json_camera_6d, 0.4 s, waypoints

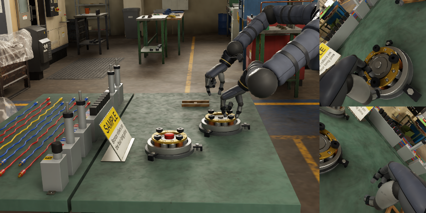R 255 -66 1996, 3 96 27, -97 9 -24, 19, tips 15 23 125, 15 70 126, 6 43 74, -10 40 66, -22 39 59. L 292 34 1760, 3 96 26, 90 9 -42, 18, tips 15 -24 124, 15 -70 125, 6 -43 74, -10 -40 64, -22 -39 59. Base. Camera 1435, -3 -96 -27
{"right": {"position": [0.255, -0.066, 1.996], "rotation": [0.253, 0.251, -0.934, -0.967, 0.094, -0.237], "gripper": 0.019, "thumb": [0.015, 0.023, 0.125], "index": [0.015, 0.070, 0.126], "middle": [0.006, 0.043, 0.074], "ring": [-0.010, 0.040, 0.066], "little": [-0.022, 0.039, 0.059]}, "left": {"position": [0.292, 0.034, 1.760], "rotation": [0.432, -0.248, 0.867, 0.902, 0.091, -0.423], "gripper": 0.018, "thumb": [0.015, -0.024, 0.124], "index": [0.015, -0.070, 0.125], "middle": [0.006, -0.043, 0.074], "ring": [-0.010, -0.040, 0.064], "little": [-0.022, -0.039, 0.059]}, "base": [0.000, 0.000, 0.000]}

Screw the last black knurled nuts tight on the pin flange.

{"right": {"position": [0.255, -0.066, 1.996], "rotation": [0.256, 0.250, -0.934, -0.966, 0.092, -0.240], "gripper": 0.018, "thumb": [0.015, 0.023, 0.125], "index": [0.015, 0.070, 0.126], "middle": [0.006, 0.043, 0.073], "ring": [-0.010, 0.040, 0.065], "little": [-0.021, 0.039, 0.058]}, "left": {"position": [0.293, 0.035, 1.760], "rotation": [0.432, -0.247, 0.867, 0.902, 0.091, -0.423], "gripper": 0.013, "thumb": [0.014, -0.027, 0.124], "index": [0.015, -0.066, 0.125], "middle": [0.006, -0.043, 0.073], "ring": [-0.010, -0.040, 0.066], "little": [-0.022, -0.039, 0.059]}, "base": [0.000, 0.000, 0.001]}
